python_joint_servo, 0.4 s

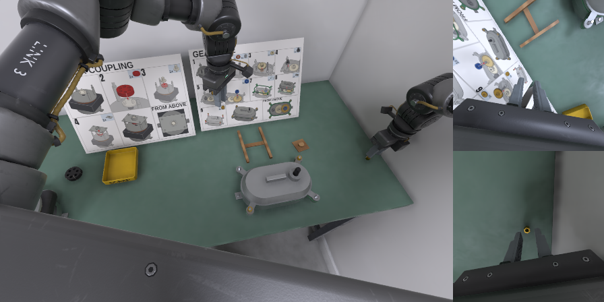R joints 86 32 -126 53 -56 19 -92, 615 -437 42, 0 0 -100, 50 -87 0, 26. L joints 103 5 -126 68 -61 25 -137, 627 131 182, 0 0 -100, -93 37 0, 20. Torso joints 846. Base. Head 11 57. Camera 119 13 678, 53 10 -84, 19 -98 0
right.servo_j([1.497, 0.565, -2.202, 0.930, -0.970, 0.327, -1.602])
right.gripper.move(0.026)
left.servo_j([1.800, 0.094, -2.204, 1.188, -1.072, 0.434, -2.386])
left.gripper.move(0.020)
torso.move(0.846)
base.move(0.000, 0.000, 0.000)
head.move(0.190, 0.998)

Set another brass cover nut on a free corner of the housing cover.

right.servo_j([1.437, 0.535, -2.206, 0.862, -0.927, 0.342, -1.612])
left.servo_j([1.800, 0.095, -2.203, 1.190, -1.072, 0.434, -2.385])
